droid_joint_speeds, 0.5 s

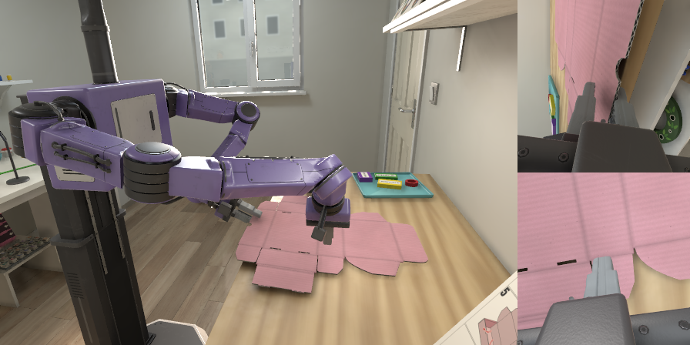R joints 78 17 91 50 -52 -81 -40, 641 -60 888, 0 41 -91, 100 2 1, 0. L joints 78 28 47 126 -147 -120 78, 416 99 844, 90 1 -44, -44 -1 -90, 21. Torso joints 776. Base. Camera 658 -762 1305, -24 91 -33, 97 24 -5

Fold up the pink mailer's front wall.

[0.00, 0.00, 0.00, 0.00, 0.00, 0.00, 0.00, 1.00, 0.00, 0.00, 0.00, 0.00, 0.00, 0.00, 0.00, 1.00, 0.000, 0.000, 0.000, 0.000]
